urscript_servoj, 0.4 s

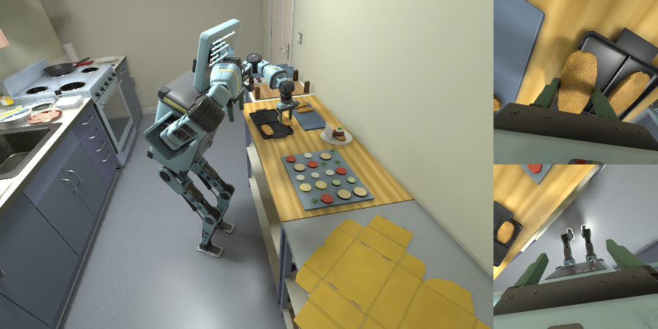R joints 154 21 -77 114 131 -98 100, 296 -45 306, 0 0 -100, 0 -100 0, 110. L joints -14 111 33 116 100 -74 -5, 428 398 58, 0 0 -100, -68 -74 0, 61. Torso joints 391. Base. Camera 725 -986 823, -30 72 -62, 94 35 -6
servoj([2.6839, 0.3745, -1.3459, 1.9919, 2.2919, -1.7043, 1.7366]) # right
rq_move(0) # right
servoj([-0.2386, 1.9350, 0.5841, 2.0285, 1.7402, -1.2935, -0.0849]) # left
rq_move(113) # left
set_torso([0.391])
set_base([0.000, 0.000, 0.0000])

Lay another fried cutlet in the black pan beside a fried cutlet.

servoj([-0.2737, 1.9453, 0.5749, 2.1176, 1.6978, -1.2416, -0.1858]) # left
rq_move(116) # left
set_base([0.000, 0.000, 0.0001])
